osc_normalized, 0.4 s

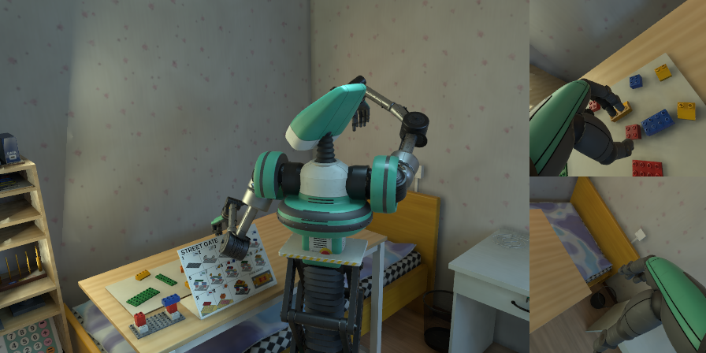R 529 -20 642, 0 0 -100, 100 0 0, 96, tips 15 -12 123, 21 106 124, 4 106 125, -13 107 122, -28 104 102. L 283 564 139, 0 -1 -100, -39 -92 1, 43, tips 15 -18 124, 24 -76 126, 6 -76 126, -10 -40 66, -22 -39 60. Base. Camera -1400 -325 971, 89 35 -27, 36 -93 -4

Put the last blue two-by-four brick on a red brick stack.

[0.000, 0.000, 0.000, 0.000, 0.000, 0.000, -1.00, 0.000, 0.000, 0.000, 0.000, 0.000, 0.000, 0.000, 0.000, 0.000, 0.000, 0.000, 0.000, 0.000, 0.000, 0.000, 0.140, 0.021, -0.040, 0.008, 0.002, 0.016, 0.09, 0.000, 0.000, 0.000, 0.000, 0.000, 0.000, 0.000, 0.000, 0.000, 0.000, 0.000, 0.000, 0.000, 0.000, 0.000, 0.000, 0.000, 0.000]
